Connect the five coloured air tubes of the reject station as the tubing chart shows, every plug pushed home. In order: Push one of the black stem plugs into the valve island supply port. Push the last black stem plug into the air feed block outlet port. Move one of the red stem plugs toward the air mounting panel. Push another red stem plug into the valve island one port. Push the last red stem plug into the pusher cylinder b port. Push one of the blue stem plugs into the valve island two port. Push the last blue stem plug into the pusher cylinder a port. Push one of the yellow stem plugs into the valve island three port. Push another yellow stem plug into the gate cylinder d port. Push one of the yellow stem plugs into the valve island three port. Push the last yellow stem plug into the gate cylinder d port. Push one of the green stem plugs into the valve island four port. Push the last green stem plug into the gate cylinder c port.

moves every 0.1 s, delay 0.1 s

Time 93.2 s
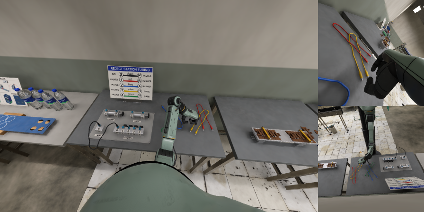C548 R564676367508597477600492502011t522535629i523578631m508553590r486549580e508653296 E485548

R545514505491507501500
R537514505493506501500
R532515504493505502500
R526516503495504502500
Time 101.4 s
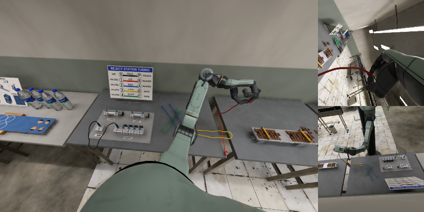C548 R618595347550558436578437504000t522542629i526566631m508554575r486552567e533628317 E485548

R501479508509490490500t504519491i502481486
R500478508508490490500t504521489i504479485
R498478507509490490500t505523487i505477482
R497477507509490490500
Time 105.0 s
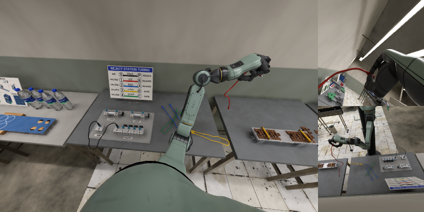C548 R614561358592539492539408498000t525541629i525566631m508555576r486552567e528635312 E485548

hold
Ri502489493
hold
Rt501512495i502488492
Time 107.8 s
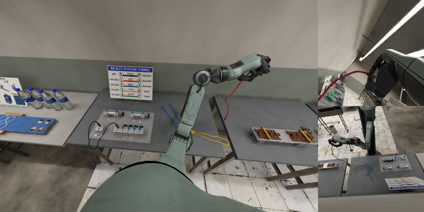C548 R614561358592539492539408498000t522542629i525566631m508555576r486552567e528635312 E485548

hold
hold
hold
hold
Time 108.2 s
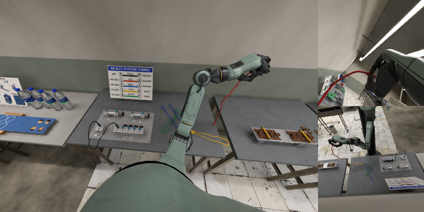C548 R614561358592539492539408498000t522542629i525566631m508555576r486552567e528635312 E485548

Rt502512495i503487491
hold
hold
Rt502510495i503488492
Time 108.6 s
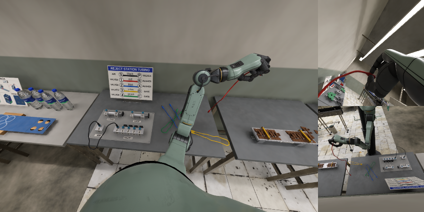C548 R614561358592539492539408498000t522542629i525566631m508555576r486552567e528635312 E485548

hold
Rt501512495i501487491
Rt502515493i497486490
hold
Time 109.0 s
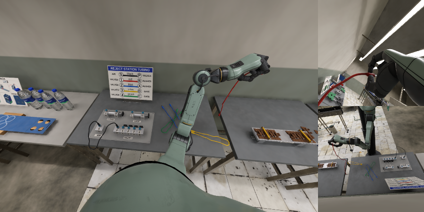C548 R614561358592539492539408498000t521542629i530565630m508555576r486552567e528635312 E485548

Rt504511496i500489493
hold
hold
Rt503511495i496489492
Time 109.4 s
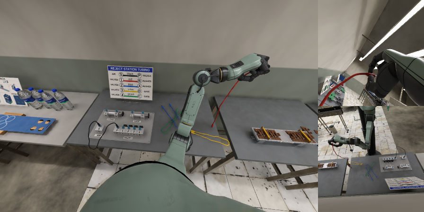C548 R614561358592539492539408498000t521542629i531565631m508555576r486552567e528635312 E485548

hold
Rt504511495
hold
hold
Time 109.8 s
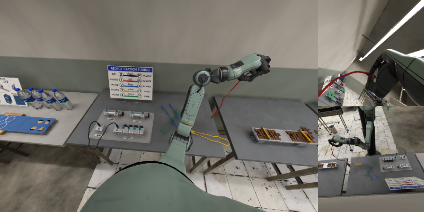C548 R614561358592539492539408498000t522542629i525566631m508555576r486552567e528635312 E485548

hold
hold
hold
hold
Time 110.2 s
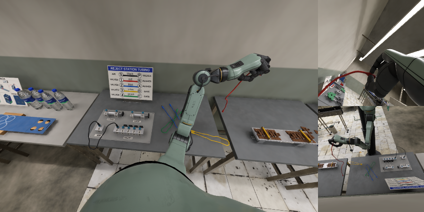C548 R614561358592539492539408498000t523542629i525566631m508555576r486552567e528635312 E485548

hold
hold
hold
hold
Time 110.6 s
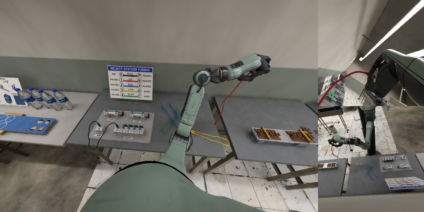C548 R614561358592539492539408498000t523542629i525566631m508555576r486552567e528635312 E485548

hold
hold
hold
hold
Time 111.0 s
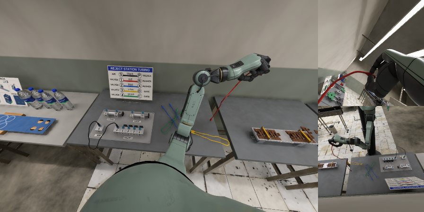C548 R614561358592539492539408498000t523542629i525566631m508555576r486552567e528635312 E485548

Rt501510495
hold
hold
hold
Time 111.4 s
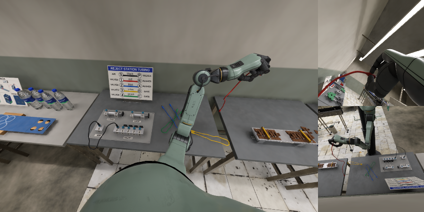C548 R614561358592539492539408498000t522542629i525566631m508555576r486552567e528635312 E485548

hold
hold
hold
hold
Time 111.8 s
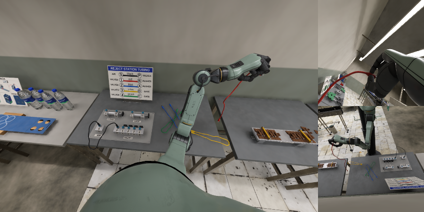C548 R614561358592539492539408498000t522542629i525566631m508555576r486552567e528635312 E485548

hold
hold
hold
hold
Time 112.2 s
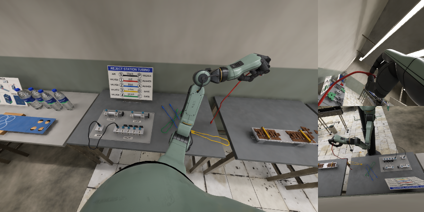C548 R614561358592539492539408498000t522542629i525566631m508555576r486552567e528635312 E485548

hold
hold
hold
hold
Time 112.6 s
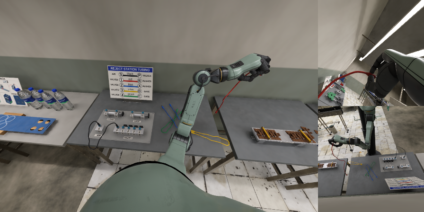C548 R614561358592539492539408498000t522542629i525566631m508555576r486552567e528635312 E485548

hold
hold
hold
hold
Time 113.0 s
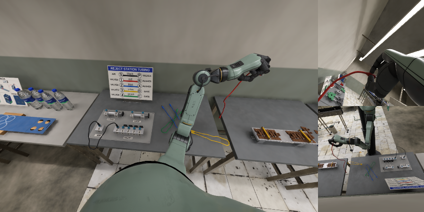C548 R614561358592539492539408498000t522542629i525566631m508555576r486552567e528635312 E485548

hold
hold
hold
hold
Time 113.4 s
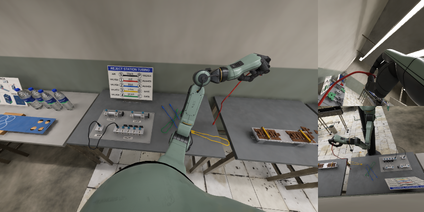C548 R614561358592539492539408498000t522542629i525566631m508555576r486552567e528635312 E485548

hold
hold
hold
hold
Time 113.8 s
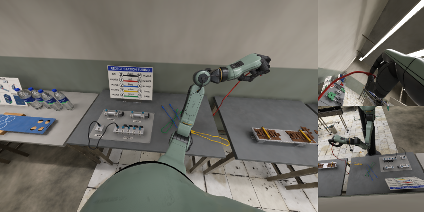C548 R614561358592539492539408498000t522542629i525566631m508555576r486552567e528635312 E485548

hold
hold
hold
hold
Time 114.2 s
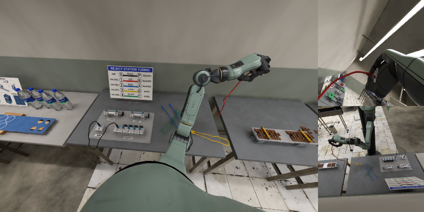C548 R614561358592539492539408498000t522542629i525566631m508555576r486552567e528635312 E485548

hold
hold
hold
hold
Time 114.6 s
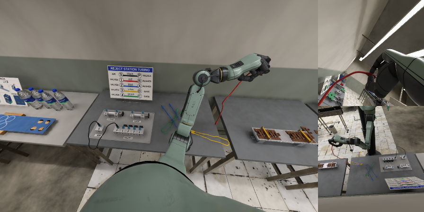C548 R614561358592539492539408498000t522542629i525566631m508555576r486552567e528635312 E485548

hold
hold
hold
hold
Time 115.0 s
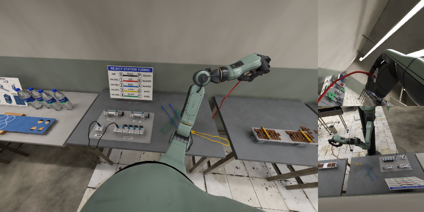C548 R614561358592539492539408498000t522542629i525566631m508555576r486552567e528635312 E485548

hold
hold
hold
Rt500510496
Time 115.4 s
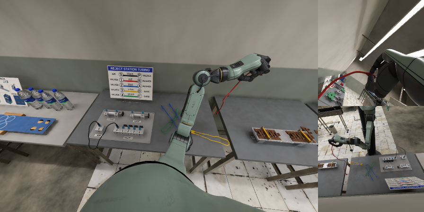C548 R614561358592539492539408498000t522542629i525566631m508555576r486552567e528635312 E485548

hold
hold
hold
hold
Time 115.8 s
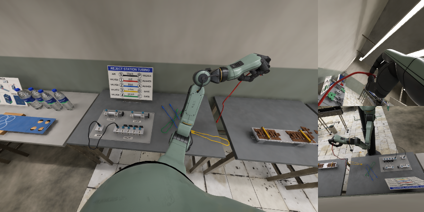C548 R614561358592539492539408498000t521542629i525566631m508555576r486552567e528635312 E485548

hold
hold
hold
hold
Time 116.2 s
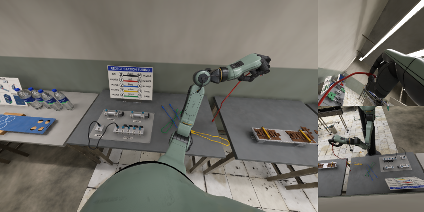C548 R614561358592539492539408498000t520542629i525566631m508555576r486552567e528635312 E485548

hold
hold
hold
hold
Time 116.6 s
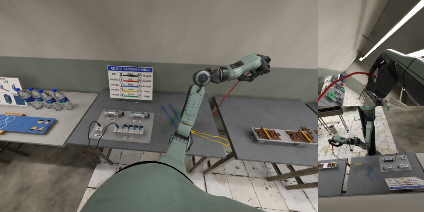C548 R614561358592539492539408498000t520542629i525566631m508555576r486552567e528635312 E485548

hold
hold
hold
hold
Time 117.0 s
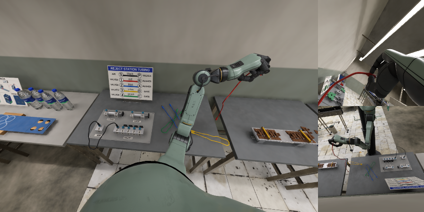C548 R614561358592539492539408498000t520542629i525566631m508555576r486552567e528635312 E485548

hold
hold
hold
hold
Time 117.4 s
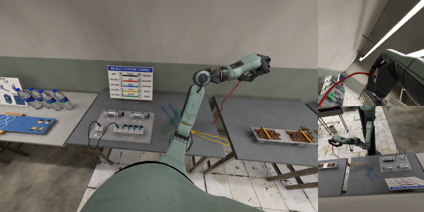C548 R614561358592539492539408498000t520542629i525566631m508555576r486552567e528635312 E485548

hold
hold
hold
hold
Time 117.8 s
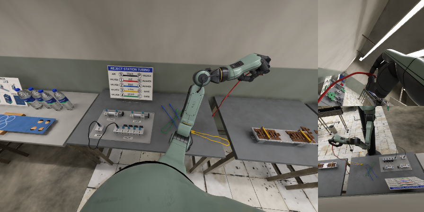C548 R614561358592539492539408498000t520542629i525566631m508555576r486552567e528635312 E485548

hold
hold
Rt503510496
hold
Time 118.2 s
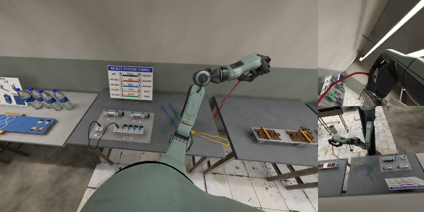C548 R614561358592539492539408498000t520542629i525566631m508555576r486552567e528635312 E485548

hold
hold
hold
hold
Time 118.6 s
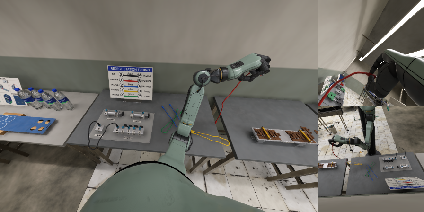C548 R614561358592539492539408498000t521541629i525566631m508555576r486552567e528635312 E485548

R496499501502501500500
R493498502503503499500
R489496502504504498500
R486495503506505497500
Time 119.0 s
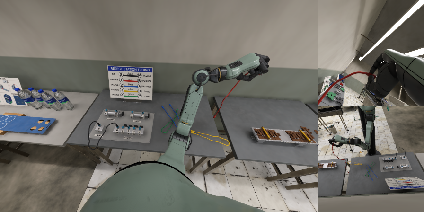C548 R613561358592539491539408495000t521541629i525566631m508555576r486552567e527635313 E485548

R480493504508506496500
R474491505509507494500t502512495i503487492
R466487505512508492500t502514494i503485490
R459484506514509490500t503517492i504483488
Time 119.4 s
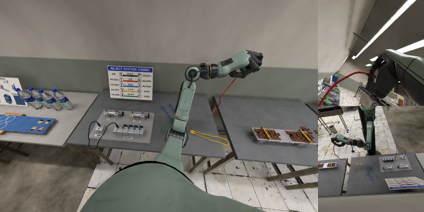C548 R604558360593534487532407482000t521542629i525566631m508555576r486552567e522633317 E485548

R452481506514509489500t503519490i504481486
R447480505513509488500t504521489i505479485
R445481505512507488500t504523487i505477482
R446483505510506490500
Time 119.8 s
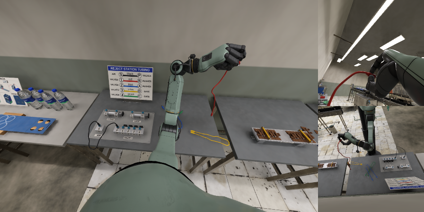C548 R583549362596521481512410459000t521542629i525566631m508555576r486552567e512629323 E485548

R445484503509505493500
R444486502507503497500
R443489501505502501500
R442492500503502505500
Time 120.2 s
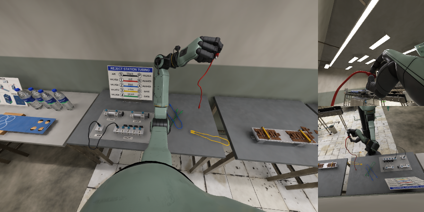C548 R559542364596513477499415447000t521542628i525566631m508555576r486552567e500623329 E485548

R442496498500500511500
R444502497496497517500
R445508497493495519500
R446514498492493518500
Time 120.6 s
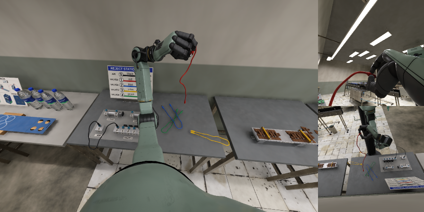C548 R533541363593528478513416447000t521542628i525566631m508555576r486552567e483617332 E485548

R449523499491492512500
R453530499492491506500
R457537498494490501500
R460542497496489496500
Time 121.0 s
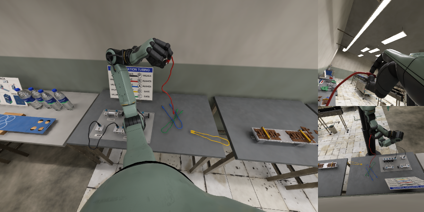C548 R510552363589543485534414461000t521542628i525566631m508555576r486552567e467619326 E485548

R465546495498489491500
R470548493500489488500
R475548491501488487500t504520489i505479484
R479546489502488486500t504518491i504481486
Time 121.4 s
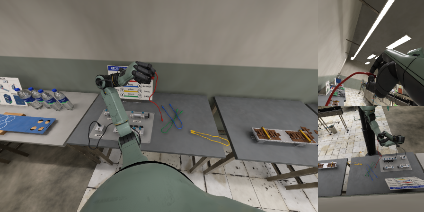C548 R494571362595531500529409471000t521542628i525566631m508555576r486552567e462637308 E485548

R482544487503487486500t503514494i503484489m500500499
R485544486504485487500t503513494
R486544485504483488500t503512495i503486490
R488544484504481489500t502513494i502485489
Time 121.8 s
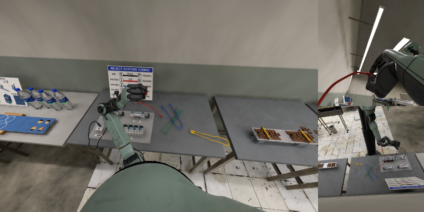C548 R485591357597509522515405472000t521542629i526566631m508555575r486552567e469654286 E485548

R489545483504480491500t502511495i502487491
R490546483503478495500t502513494i503485490
R491545484502476500500t503516492i502483488m500500501
R493543487501475505500t504518491i502481486
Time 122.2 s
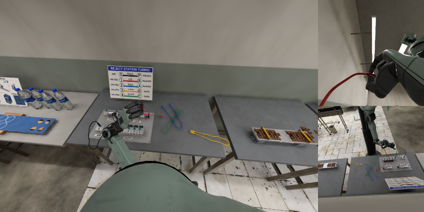C548 R479610351585495552512405470000t521542629i528566631m508555575r486552567e483664263 E485548

R494540491500477510500t505520489i504479484
R493537496499480515500t505523488i506477483
R491533501497483519500
R488529505495485521500
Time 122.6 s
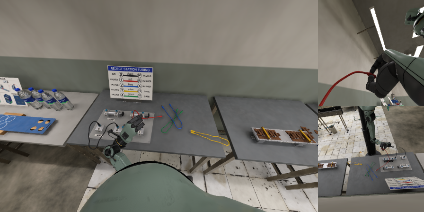C548 R475629348561504579535409478000t521542628i525566631m508555576r486552567e494666249 E485548

R485526507494487523500t504522488
R481525507494489523500
R477524506493490523500
R474523505493489524500
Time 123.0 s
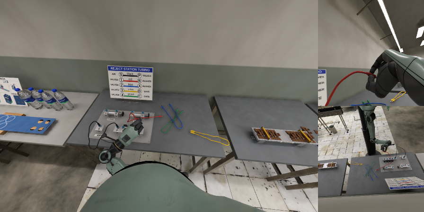C548 R467643351538527588566425494000t521542628i525566631m508555576r486552567e494666248 E485548

R472522502493489524500
R469521499492490524500
R467520497492490524500
R467518495493490524500
